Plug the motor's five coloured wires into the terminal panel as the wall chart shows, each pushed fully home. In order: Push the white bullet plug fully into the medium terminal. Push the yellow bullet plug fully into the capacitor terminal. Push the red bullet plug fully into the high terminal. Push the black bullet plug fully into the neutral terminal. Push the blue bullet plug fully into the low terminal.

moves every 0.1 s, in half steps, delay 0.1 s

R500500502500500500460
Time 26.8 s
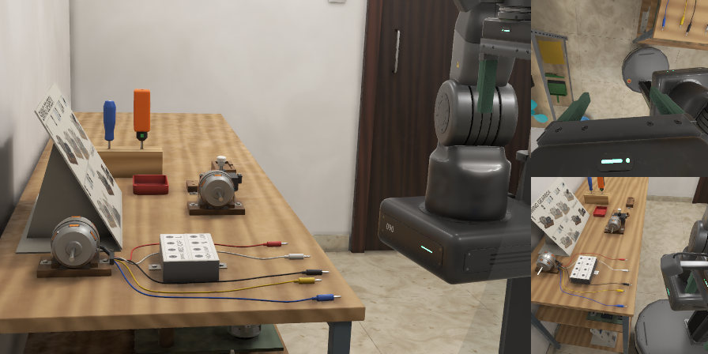C513 R587536514500600500465500594110e597438597

R490504506500500498460
R475510510501502494460
R457518518502502490500
R440526527503504488500
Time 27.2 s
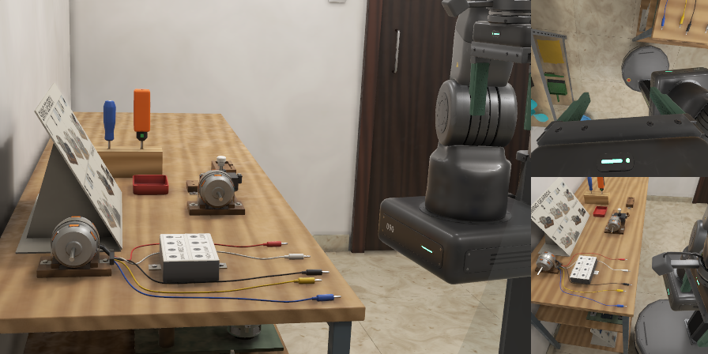C513 R582538516504600501465500594093e597438596

R428532536503504486460
R422536543506504485460
R418540548506504483477
R417544554504506482500
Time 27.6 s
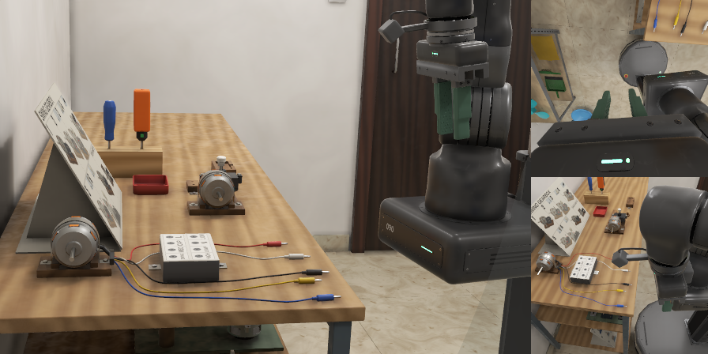C513 R566546525517598504469501595030e595438589

R420544559504506482500
R423546564506504483500
R426548567507504481500
R430548570507506481500
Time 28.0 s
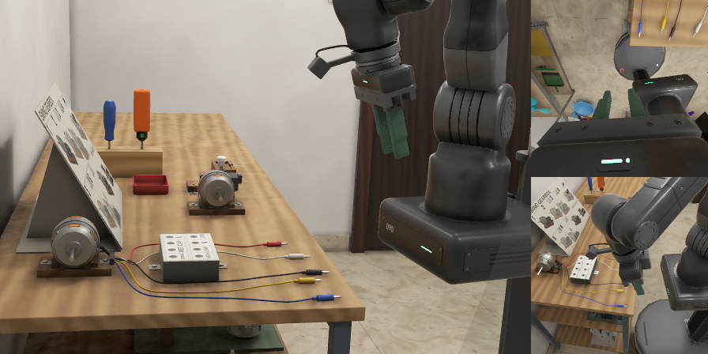C513 R549556538532595506473503596030e585440579

R433548572506506483500
R437548575506504483500
R442550579506504483500
R446552580507504481500
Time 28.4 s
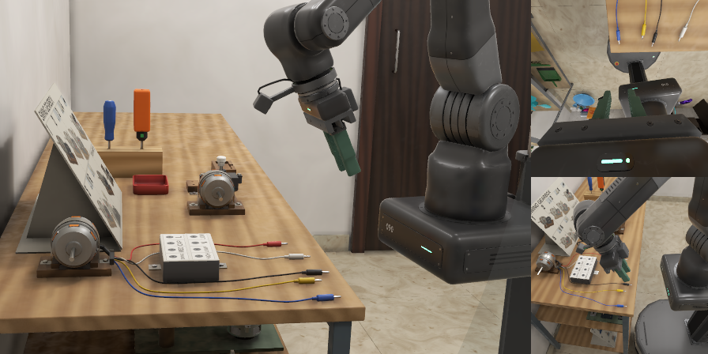C513 R535567554545589508477503597030e566445572

R449552582507504481500
R451554583508504483500
R457556584506504483500
R461558585507504481500
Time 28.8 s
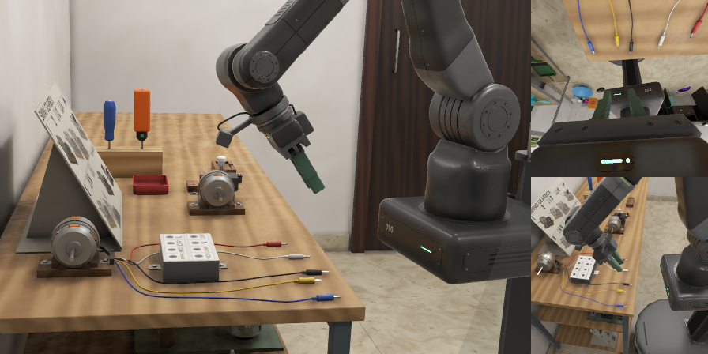C513 R525579572558581509481502598030e543455572

R466560582507504481500
R471560579506504483500
R477560571505502487500
R484558560504502493500
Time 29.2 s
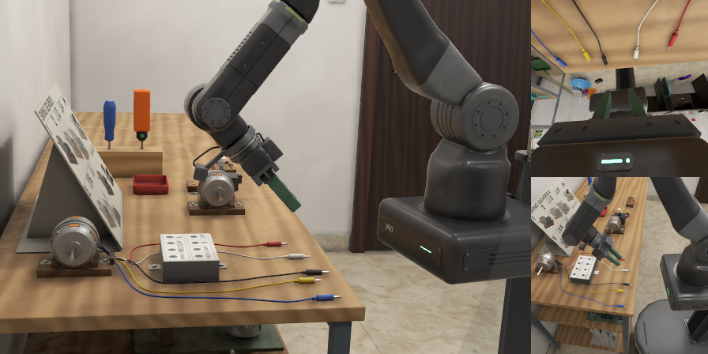C513 R518592589569572509485501599030e523469577

R489554545503500497500
R493550531
R496540518502500500500
R500526508
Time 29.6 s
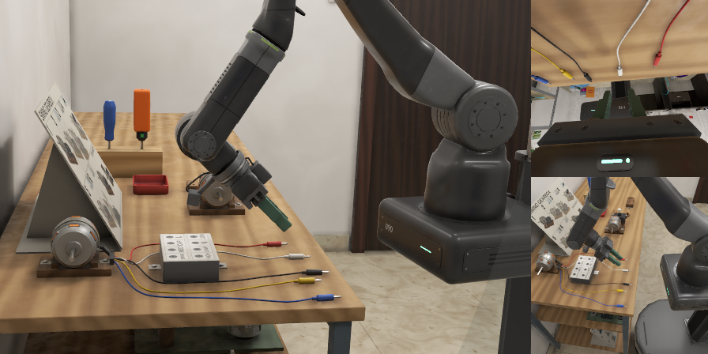C513 R516603596570570510486501599030e514478581

R501516502
R502516500
R502514500
R502506499
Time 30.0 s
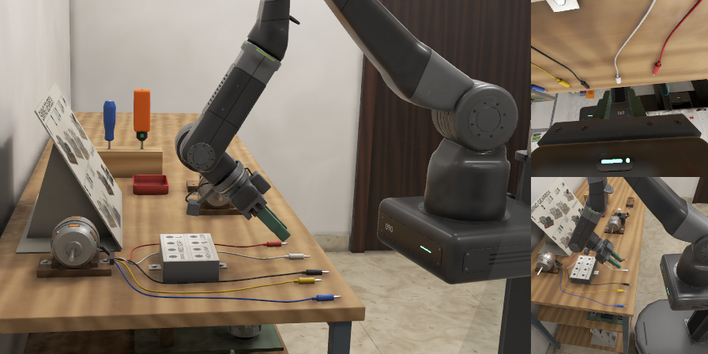C513 R516607597570571510486500599030e512481580

R502502499
hold
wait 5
R504498501
hold
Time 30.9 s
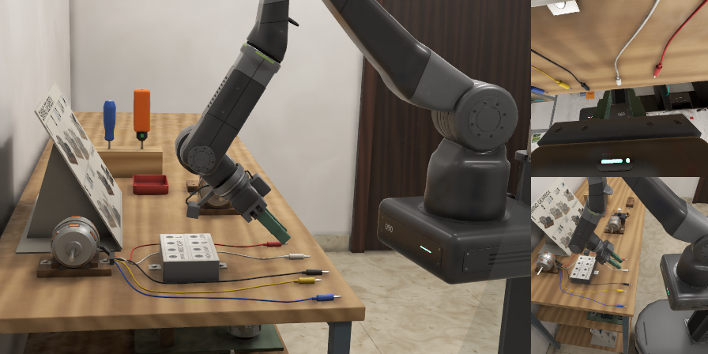C513 R516607596570571510486500599030e512481580

hold
R502500499
R512512501
R522524501
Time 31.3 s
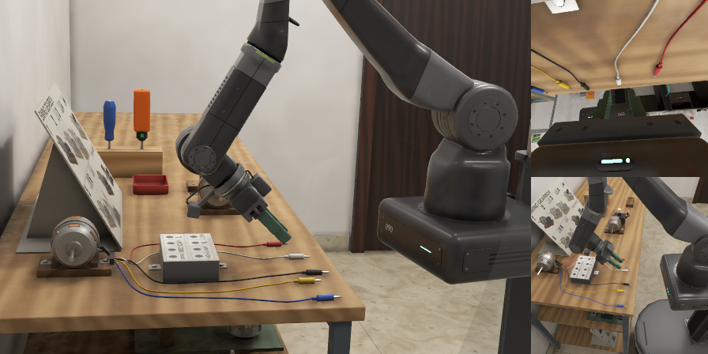C513 R517608597570571510486500599030e511482580

R526530502
R524530502
R518524502
R512518501
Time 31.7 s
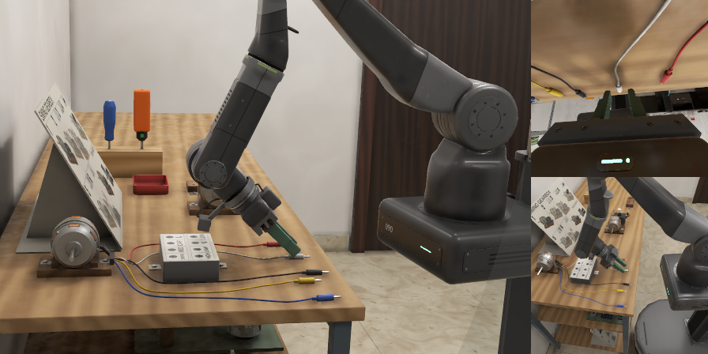C513 R521615597570571510486500599030e509486579

R506510499
hold
R502498500
R502498500500498500470
hold
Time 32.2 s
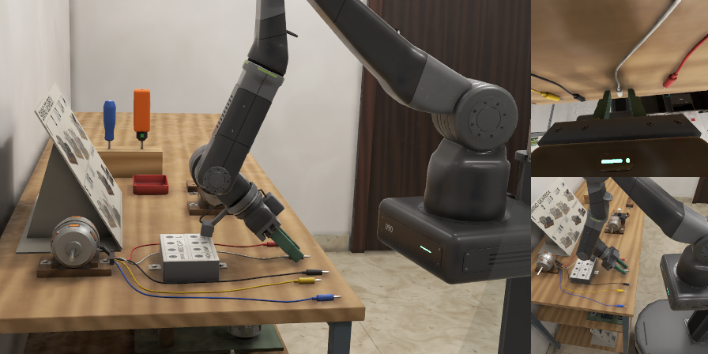C513 R522616597570571510485500599030e508487579

hold
hold
hold
hold
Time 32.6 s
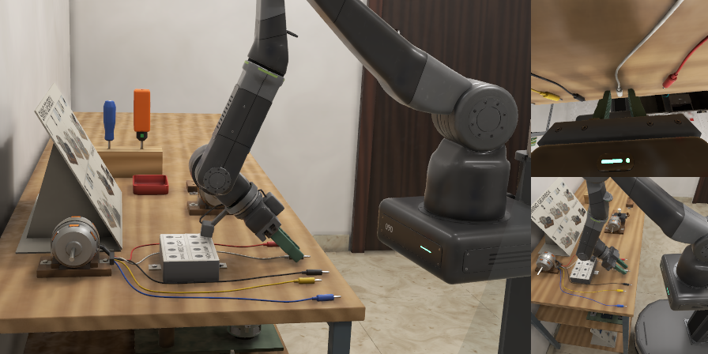C513 R522616597570571511485500599018e508487579

hold
hold
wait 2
R500488500497500503500
R498476500494498509500
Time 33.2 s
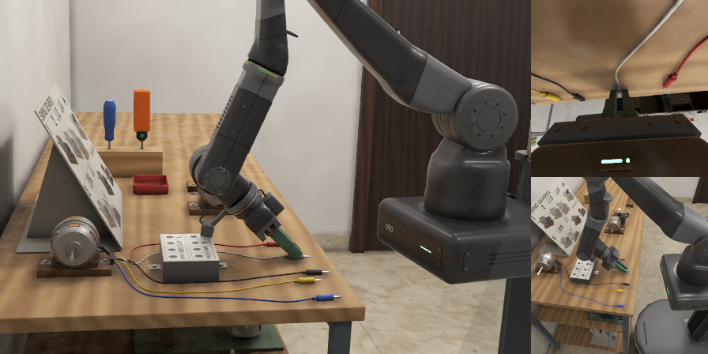C513 R522615597569571510485501599009e509485579

R495464497485496519500
R489458493479494526500
R481458491478494530500
R474462488478494532500
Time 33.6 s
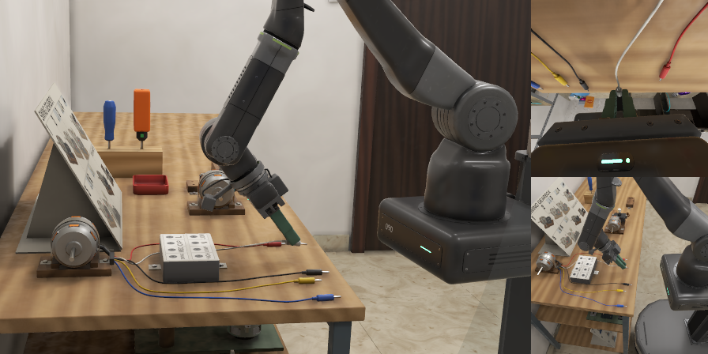C513 R519607596555583502480511597009e519472583

R470464487478494532500
R468466486478494532500
R465470483480494532500
R461472482482494533500
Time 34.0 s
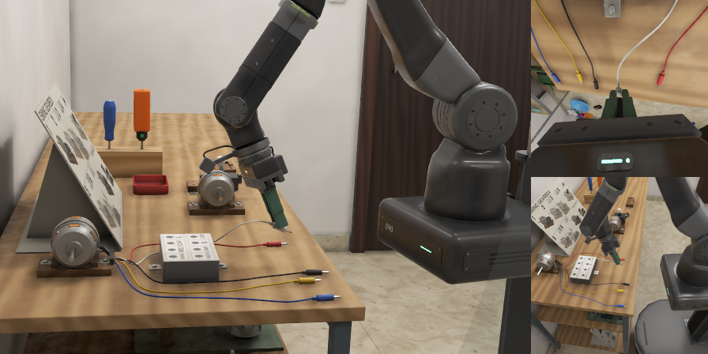C513 R512600593534594490471520594009e531461587

R459474482481496535500
R457476481481496535500
R457480481483496535500
R456482479485496536500
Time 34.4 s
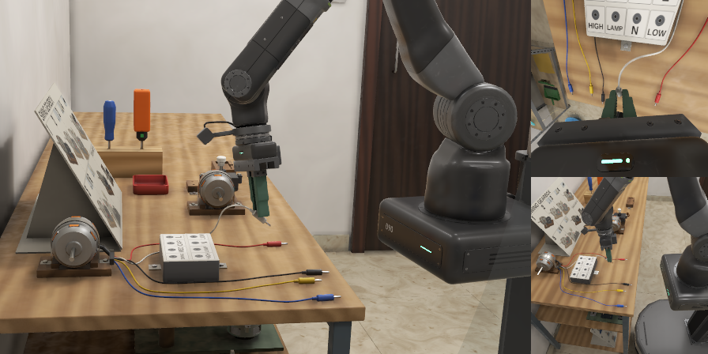C513 R503595589513597479464524590009e537456589

R454484479485496537500
R453484481487496538500
R451486480489496536500
R450488478489494536500
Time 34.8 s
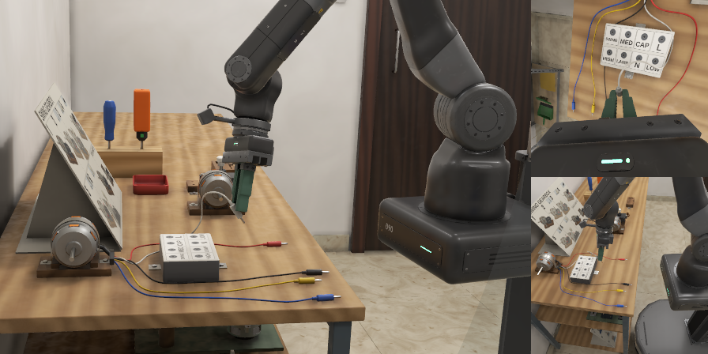C513 R491592584484594469453521586009e542453591

R451492480489494536500
R455496483490494535500
R459498484493494531500
R463500485495494528500
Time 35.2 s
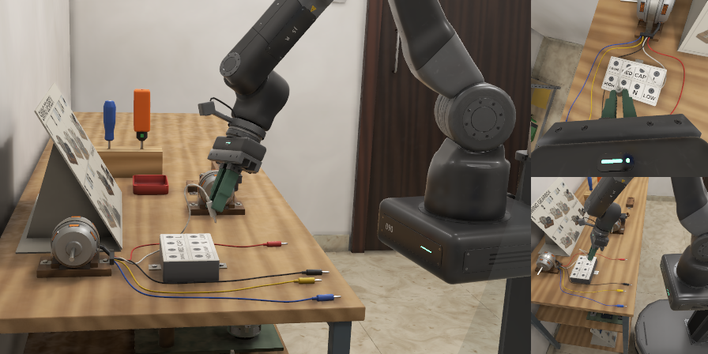C513 R481591580462584462445513583009e539455594

R464502485496494526500
R466504486496494526500
R464510487496494524500
R460516486497496522500
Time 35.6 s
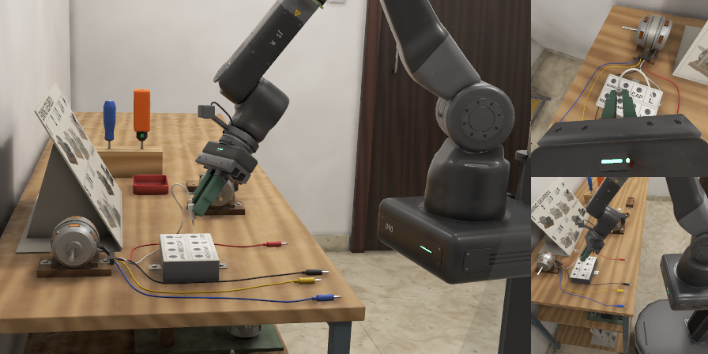C513 R472593577449575458440504580009e533459598

R466526488498496516500
R477530492498496510500
R490524498
R499512498500500502500
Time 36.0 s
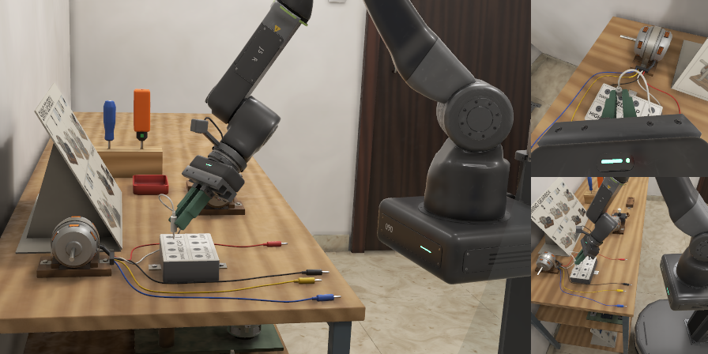C513 R466599576444570456439500579009e525466601

R502506499
R504506499
R502506499
hold
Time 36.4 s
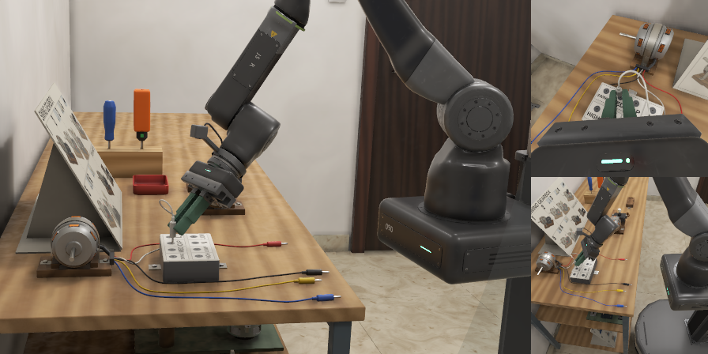C513 R466600575443570456439500579009e523467601

hold
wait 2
R502504500
R502510500
R500510500
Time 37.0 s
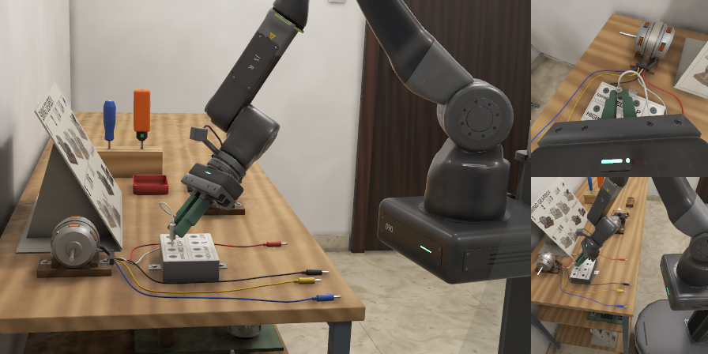C513 R466602575443570456439500579009e522468602

R500510500
R502512500
R504516501
R504520501
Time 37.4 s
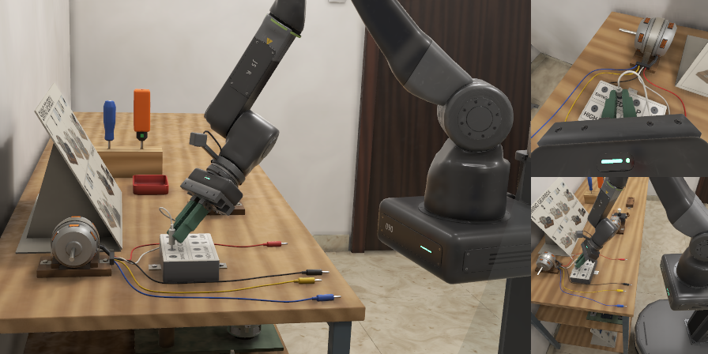C513 R466604575443570456439500579009e520471603

R502520499
R502522499
R502520499
R504510501
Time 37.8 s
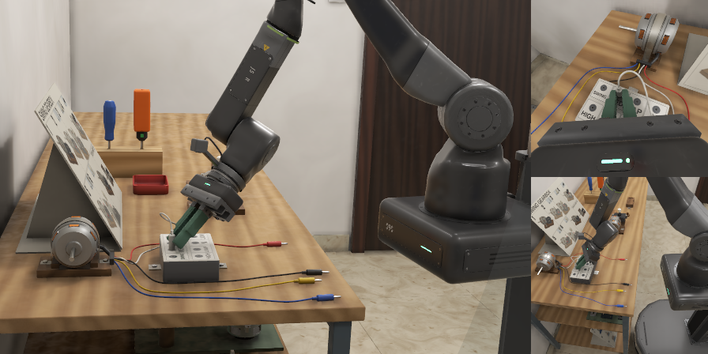C513 R466606575442568455439499579009e518473604

R504504501
R504500499
R504498499
hold
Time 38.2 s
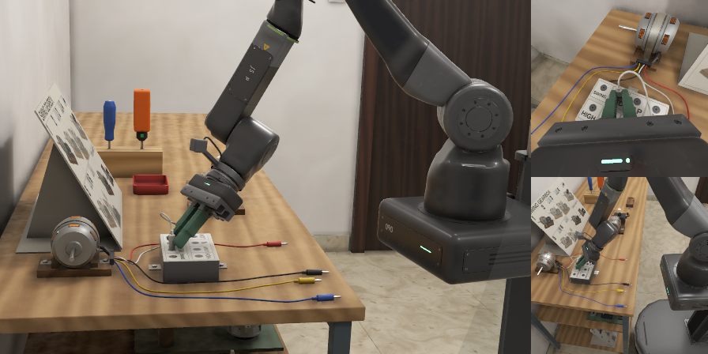C513 R466606575443570456439500579009e519472603

hold
R504496501500500500512
hold
hold
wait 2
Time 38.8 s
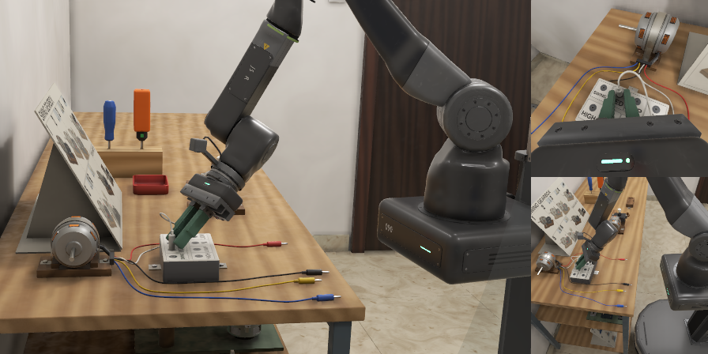C513 R466605576443570456439500579021e519472603

R500500498
R500500498
hold
hold
R512490503499500494509
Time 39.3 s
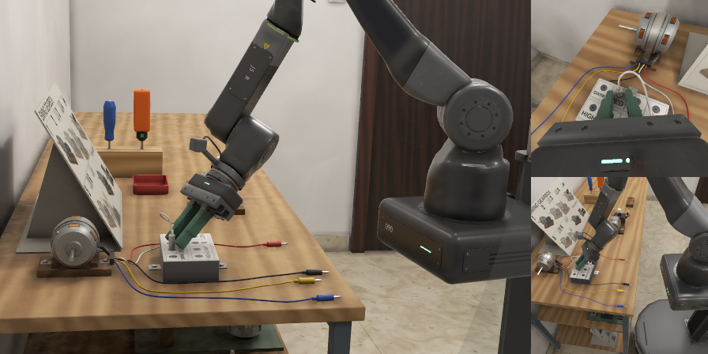C513 R466606575443570456439500579021e519472603

R519484507501502488500
R523482508504504484500
R525484506503504480500
R526486504503504478500
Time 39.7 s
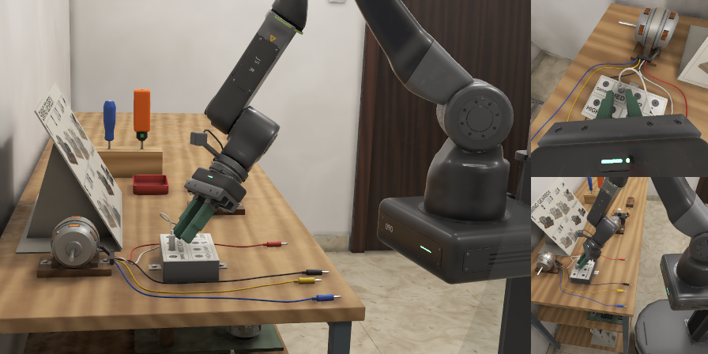C513 R470603577450575458440505580027e524466599

R528488503505504479500
R531488501505504479500
R531488499505504479500
R533492498506504477500
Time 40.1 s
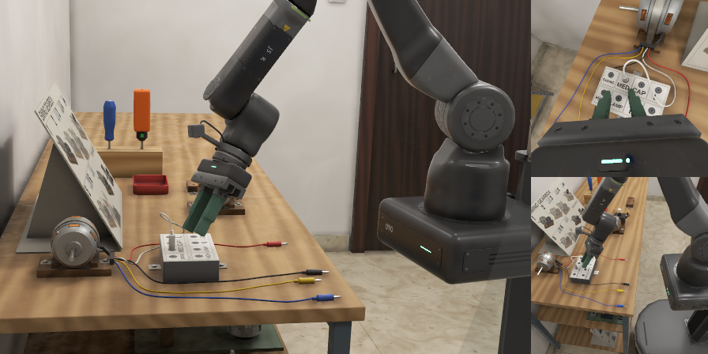C513 R475600578460583461443512582030e529462595

R536492496507504473500
R540494495507504471500
R545494494509504469500
R548494495512504466500
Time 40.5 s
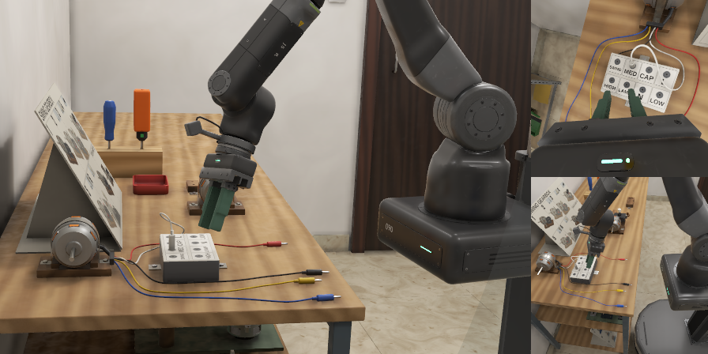C513 R484599577479592466449519584030e534459587

R551496494515504464500
R551500492515504464500
R552500490515504464500
R550502489517504465500
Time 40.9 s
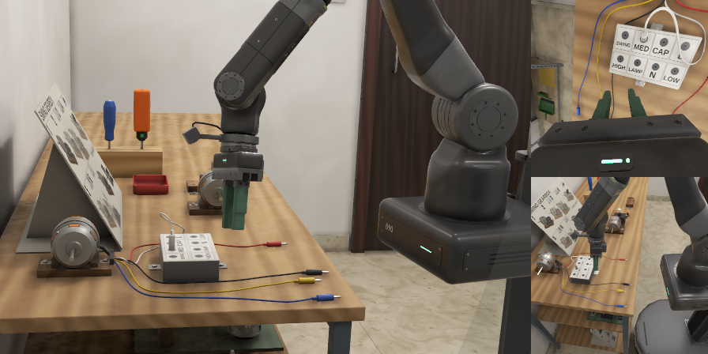C513 R493598575500597475456523587030e535458583

R550504489517504465500
R550506487519504465500
R548506487519504465500
R548508487521504466500
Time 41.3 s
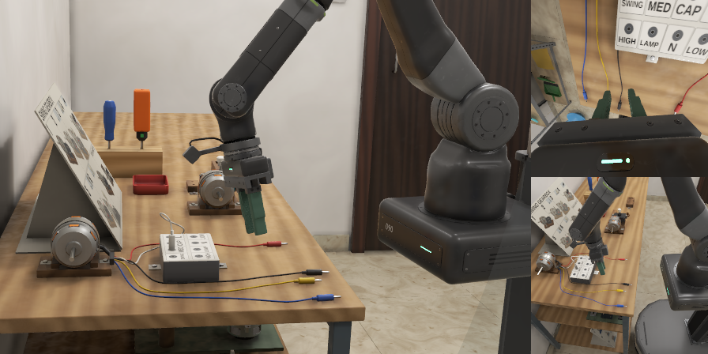C513 R505599573529595489466521592030e532462575

R546510488520504468500
R546512488522506468500
R544514488522506468500
R543518486522506470500
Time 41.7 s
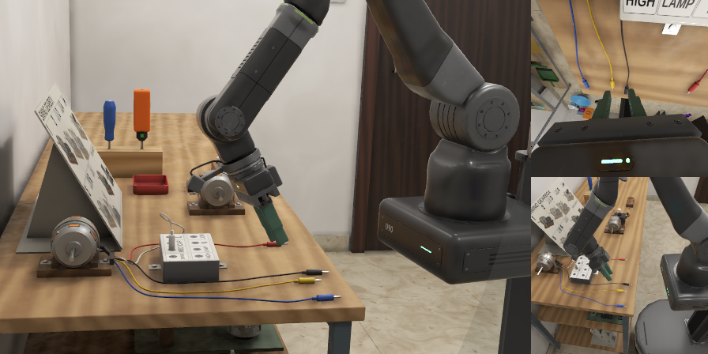C513 R515602570551586502474513596030e526469567

R542524487523506471500
R540530489520506476500
R531536489514504483500
R520530494508502492500
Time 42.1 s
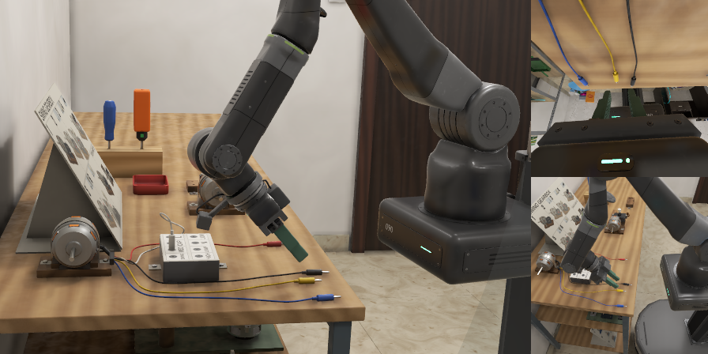C513 R523608567567573513480502598030e519480558

R509522498
R504510501500500500500
R502504500
hold
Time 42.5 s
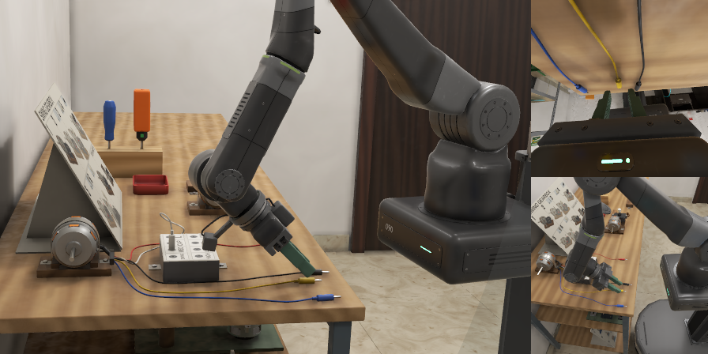C513 R525612567569571514480500598030e518483556

hold
R502510500
R502520500
R502520500
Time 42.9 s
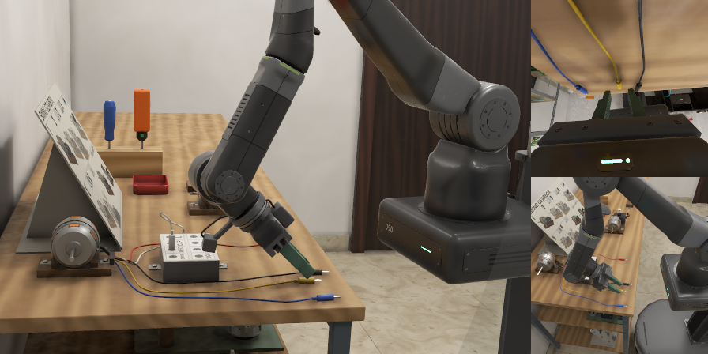C513 R525613566569571514480500598030e517484556

R502514500
R502508500
hold
hold
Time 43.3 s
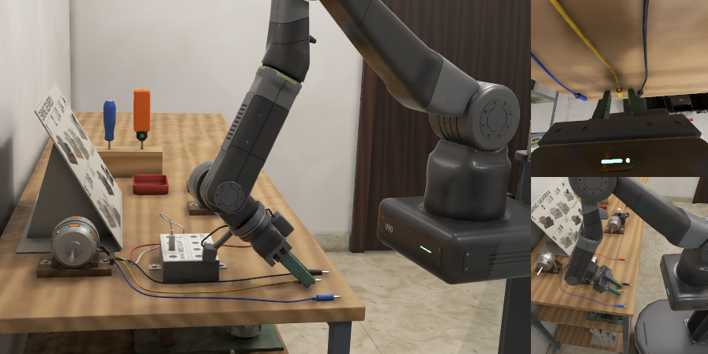C513 R525616566569571514480500598030e516487555

R501498502498502500469
hold
R502498500500500500500
hold
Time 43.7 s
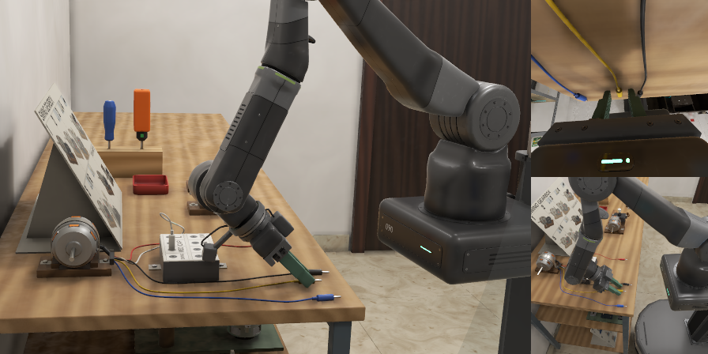C513 R525616567570571513481501598030e515487556

hold
hold
hold
hold
R500488502497500503500
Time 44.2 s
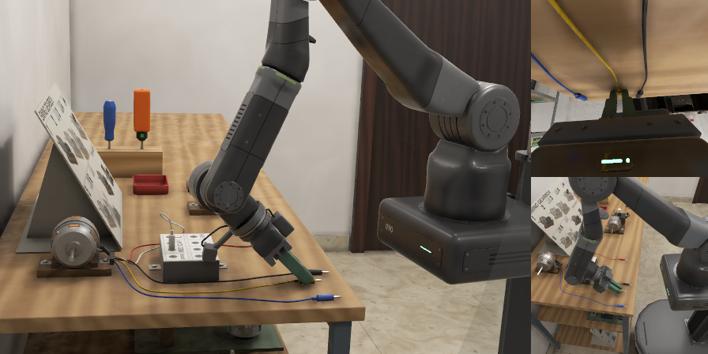C513 R525616566569571513481500598009e516487556

R497474503492498508500
R492464506484496517500
R486460507475496525500
R479460509475496529500
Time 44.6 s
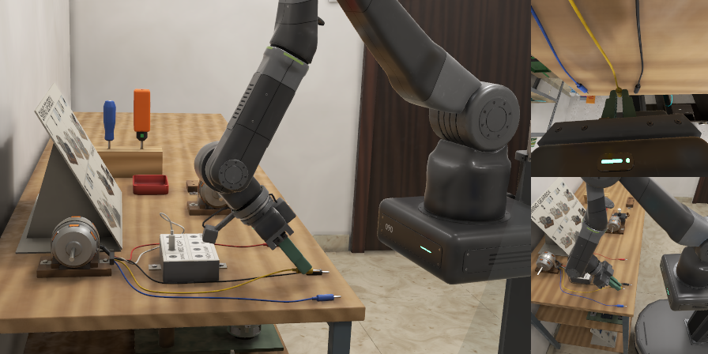C513 R523609567560580506478510597009e522476561

R474462512475496529500
R468466513477496529500
R463468516478498532500
R461470515478498532500
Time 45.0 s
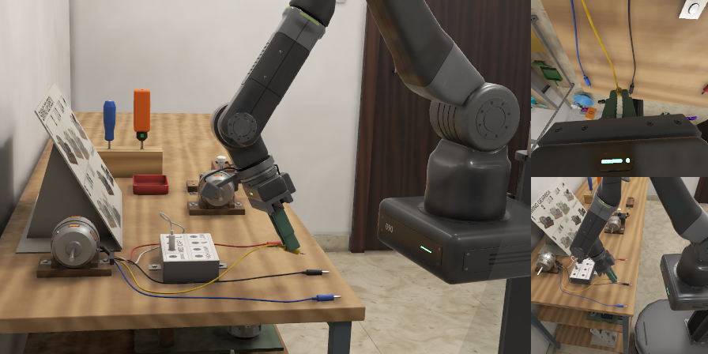C513 R516602570540591491472521594009e531464572

R459472517478500532500
R457476516479500534500
R455478516481500535500
R453478515483500535500
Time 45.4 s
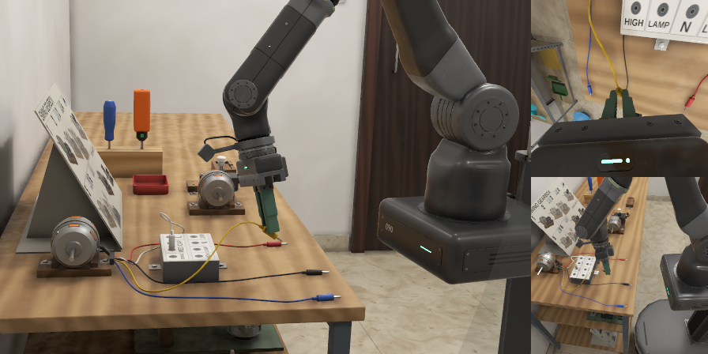C513 R506597574517596477465528590009e538457581

R451480517485500536500
R448482518487500536500
R446484518487500538500
R447488516489500538500
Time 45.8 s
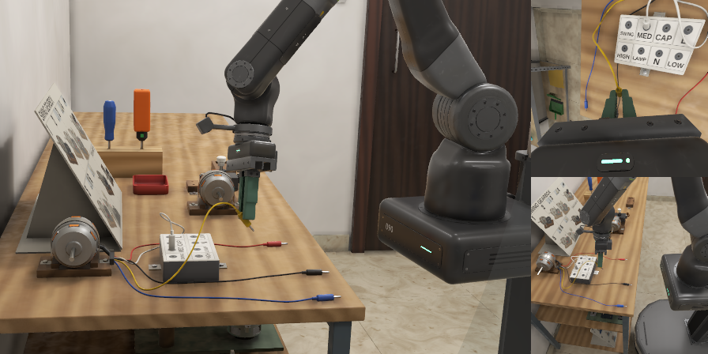C513 R496593577494594468459527587009e541454586

R447490516491500537500
R447492514493498537500
R449494515494498535500
R454496514496498532500
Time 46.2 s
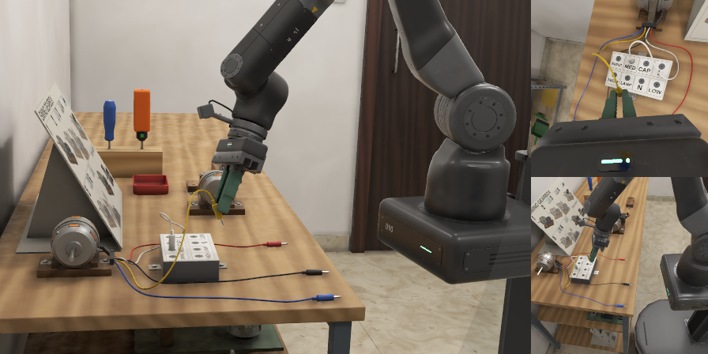C513 R483592581466586461451519585009e539455594

R456498512499498529500
R461502509500496527500
R461506507500496527500
R459510507500496525500
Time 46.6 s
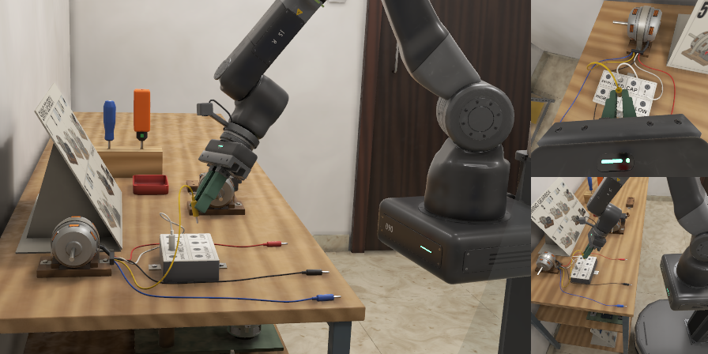C513 R473592583450577460446508584009e534458600

R457516508501496523500
R464526506502496517500
R475532502502498511500
R488524499
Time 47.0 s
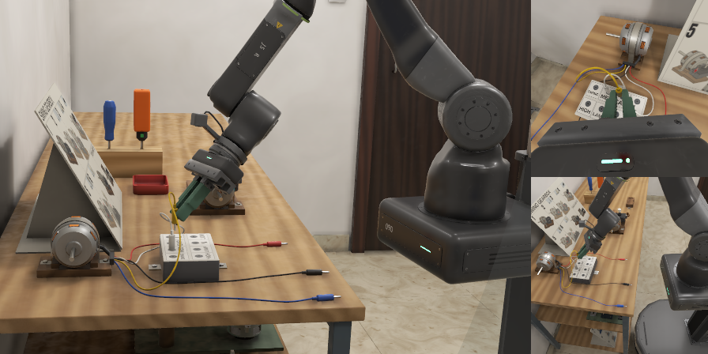C513 R465598584441570460444500583009e526466605

R498512500
R502506499
R502506499
hold
